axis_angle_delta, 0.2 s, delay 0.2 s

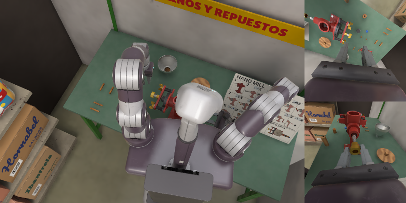R 271 -101 162, 32 89 -33, 94 -24 26, 33. L 315 214 383, -1 0 -100, 0 100 0, 42. Base. Camera -279 24 1515, 39 11 -91, 17 -98 -4

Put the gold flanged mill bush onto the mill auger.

right position: 0.2 0.9 0.0; gripper: 0.0
left position: 0.0 0.0 0.0
base: 0.0 0.0 0.0
